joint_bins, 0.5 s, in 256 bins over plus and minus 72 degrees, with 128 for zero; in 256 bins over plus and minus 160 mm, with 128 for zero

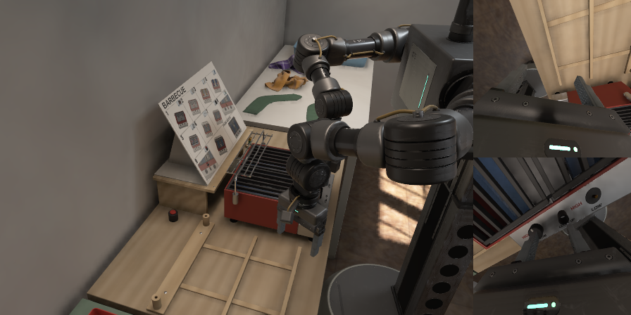R joints 90 -16 -109 98 -71 -3 54, 363 82 136, 0 0 -100, -52 -86 0, 56. L joints 107 54 -124 115 -68 1 17, 450 389 192, 0 0 -100, 76 -65 1, 94. Torso joints 804. Base. Camera 536 1084 859, 8 -84 -53, -99 -11 2

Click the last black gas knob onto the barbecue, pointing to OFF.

126 154 119 168 130 110 108 131 128 128 128 128 128 128 128 218 129 128 128 128
